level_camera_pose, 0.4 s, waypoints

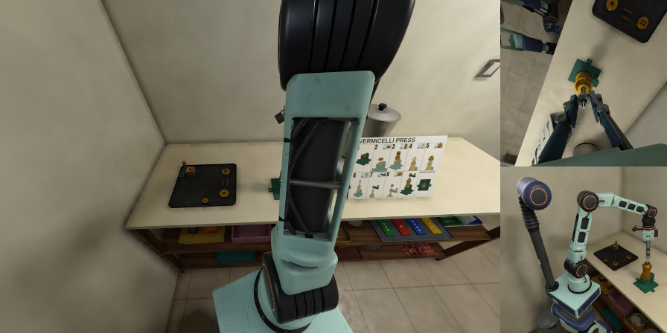R 175 422 526, 6 100 5, -68 1 73, 27. Base. Head -22 45. Camera 1497, 0 71 71, 100 0 0
R544606381506600505432501573027 B500500500 E500500

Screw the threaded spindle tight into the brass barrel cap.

R543606382506600498519501598015
